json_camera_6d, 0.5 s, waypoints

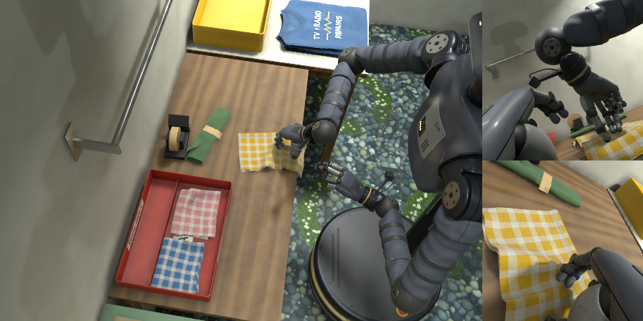R 158 -34 1583, -3 55 84, -69 -62 38, 46, tips 15 16 124, 23 78 125, 6 77 125, -10 40 66, -21 39 60. L 265 39 1497, -76 -19 62, 44 55 71, 56, tips 15 -11 124, 24 -83 125, 7 -83 125, -10 -40 66, -22 -39 59. Base. Camera 2099, 3 -54 -84
{"right": {"position": [0.158, -0.034, 1.583], "rotation": [-0.727, 0.562, -0.394, -0.686, -0.620, 0.381], "gripper": 0.046, "thumb": [0.015, 0.016, 0.124], "index": [0.023, 0.078, 0.125], "middle": [0.006, 0.077, 0.125], "ring": [-0.010, 0.040, 0.066], "little": [-0.021, 0.039, 0.060]}, "left": {"position": [0.265, 0.039, 1.497], "rotation": [0.474, -0.813, 0.338, 0.437, 0.551, 0.711], "gripper": 0.056, "thumb": [0.015, -0.011, 0.124], "index": [0.024, -0.083, 0.125], "middle": [0.007, -0.083, 0.125], "ring": [-0.010, -0.040, 0.066], "little": [-0.022, -0.039, 0.059]}, "base": [0.000, 0.000, 0.000]}

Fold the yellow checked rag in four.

{"right": {"position": [0.162, -0.048, 1.573], "rotation": [-0.665, 0.600, -0.445, -0.743, -0.593, 0.310], "gripper": 0.051, "thumb": [0.015, 0.014, 0.124], "index": [0.023, 0.080, 0.125], "middle": [0.007, 0.081, 0.125], "ring": [-0.010, 0.040, 0.066], "little": [-0.021, 0.039, 0.060]}, "left": {"position": [0.265, 0.038, 1.503], "rotation": [0.474, -0.813, 0.338, 0.437, 0.551, 0.711], "gripper": 0.058, "thumb": [0.015, -0.010, 0.124], "index": [0.024, -0.083, 0.125], "middle": [0.007, -0.084, 0.125], "ring": [-0.010, -0.040, 0.066], "little": [-0.021, -0.039, 0.058]}, "base": [-0.001, 0.000, 0.000]}
